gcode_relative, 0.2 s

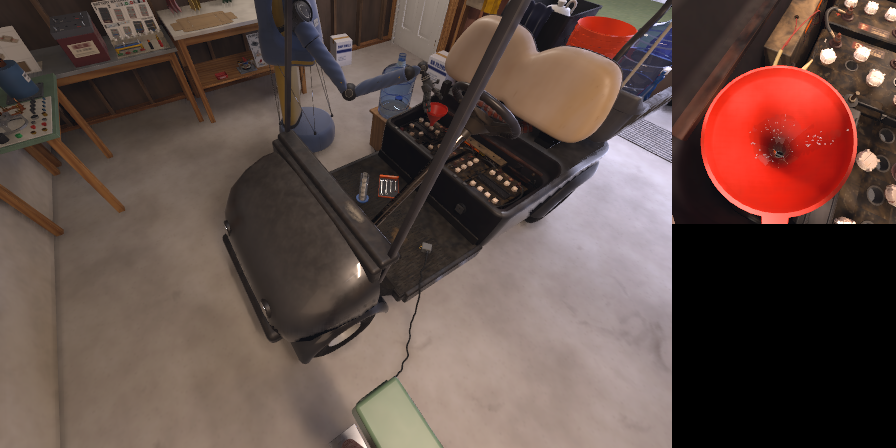R 1077 -361 682, 52 -29 -80, -48 -88 1, 152, tips 0 -109 166, 15 107 168, -15 107 167. Base. Camera 685 -2346 1822, -10 58 -81, 99 16 0

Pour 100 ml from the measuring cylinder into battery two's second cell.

G91 G1 X-6.4 Y4.1 Z10.5 A0.0 B0.0 C0.0 S151.8
